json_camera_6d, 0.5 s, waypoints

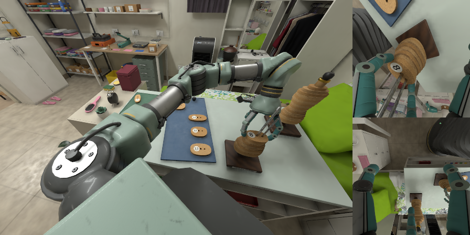R 568 83 68, 0 71 71, -73 -48 48, 142, tips 0 -82 147, 71 41 147, -71 41 147. L 318 58 476, -6 90 42, 21 -40 89, 126, tips 0 112 126, 45 -24 147, -44 -24 147. Base. Head 43 45. Camera 540, 0 -71 -71
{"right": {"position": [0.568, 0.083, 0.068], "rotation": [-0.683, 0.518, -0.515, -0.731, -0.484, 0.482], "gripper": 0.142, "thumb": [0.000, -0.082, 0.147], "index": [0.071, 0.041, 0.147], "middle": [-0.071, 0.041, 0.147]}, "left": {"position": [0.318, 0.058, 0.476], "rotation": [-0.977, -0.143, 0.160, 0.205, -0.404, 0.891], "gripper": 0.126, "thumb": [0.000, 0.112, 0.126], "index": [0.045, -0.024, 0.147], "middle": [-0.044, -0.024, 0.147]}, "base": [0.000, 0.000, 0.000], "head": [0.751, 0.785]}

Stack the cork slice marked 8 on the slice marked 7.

{"right": {"position": [0.568, 0.083, 0.067], "rotation": [-0.683, 0.519, -0.515, -0.731, -0.483, 0.483], "gripper": 0.142, "thumb": [0.000, -0.082, 0.147], "index": [0.071, 0.041, 0.147], "middle": [-0.071, 0.041, 0.147]}, "left": {"position": [0.318, 0.058, 0.476], "rotation": [-0.977, -0.143, 0.161, 0.206, -0.405, 0.891], "gripper": 0.142, "thumb": [0.000, 0.112, 0.126], "index": [0.067, -0.038, 0.145], "middle": [-0.067, -0.037, 0.145]}, "base": [0.000, 0.000, 0.000], "head": [0.750, 0.785]}
